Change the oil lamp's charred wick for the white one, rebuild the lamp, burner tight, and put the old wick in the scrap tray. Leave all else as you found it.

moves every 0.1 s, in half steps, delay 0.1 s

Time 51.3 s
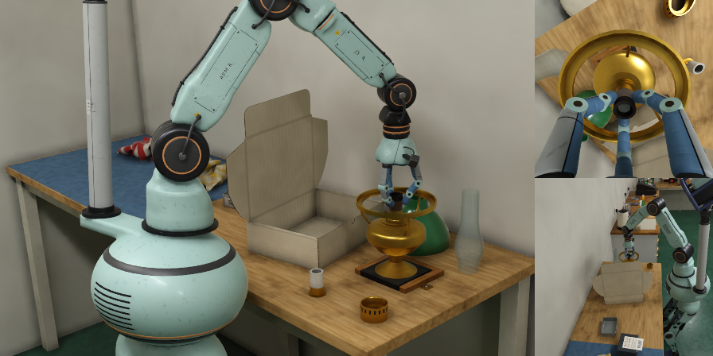C518 R567656671499600500403500525026t500481647i518511647m481511647e501537663

Rt500509496
hold
hold
R500482500
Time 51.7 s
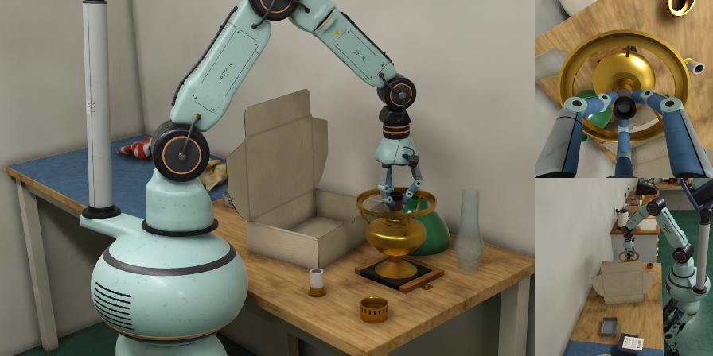C518 R566656671499600500403500525025t500481646i518511646m481511646e501537663

R500458500
R500432500
R500414497
R499410477500508500500
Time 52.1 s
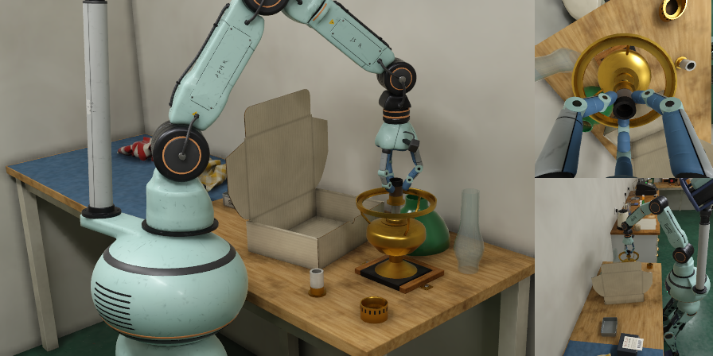C518 R567644671500600500403500525025t500481646i518511646m481511646e497534662

R502420452500516500500
R505456425500528500500
R507494401499540502500
R509516395499544502500
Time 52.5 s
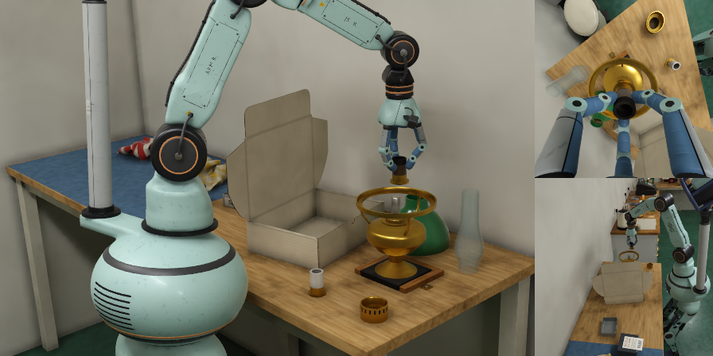C518 R567631658500600500409500541025t500481646i518511646m481511646e489529657

R508528397500544500500
R506548406498544499500
R504568419498544499500m512495495
R503586441500536500500
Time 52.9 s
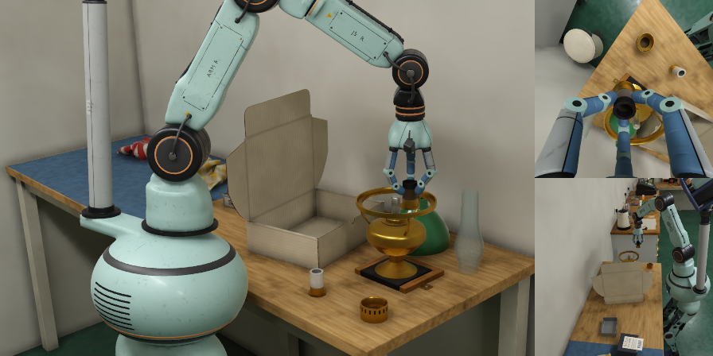C518 R569639636500600500428500569025t500481646i518511646m481511646e494531650

R503600455499530502500
R503604475497516500500
R500608490
R498608499
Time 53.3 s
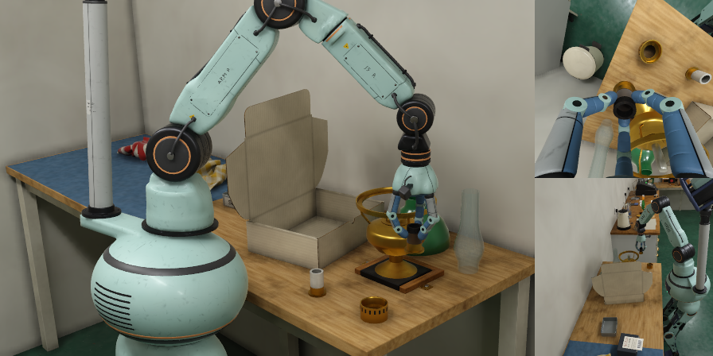C518 R569661628499600500441499581025t500481646i518510646m481511646e506539645

R500606500
R500600500
R500586503
R499562502
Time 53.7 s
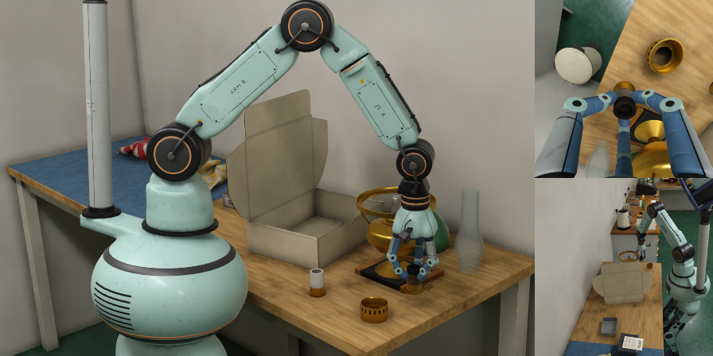C518 R569684628499600500441500581025t500481646i518510646m482511646e518550642

R500536500
R500524500
R500518500
R500510500m511493495
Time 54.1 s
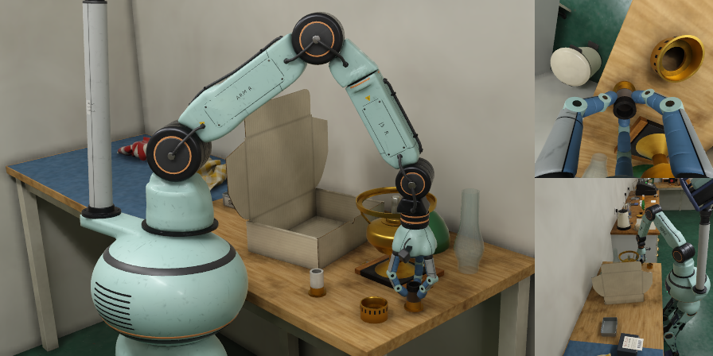C518 R569693628499600500441500581025t500481646i518510646m482511646e523557642

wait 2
Rt500507497i492495496m508495496
Rt500502499i497498499m503498499
Rt500499500i501500500m499501500
Rt500497500i503501500m498502500
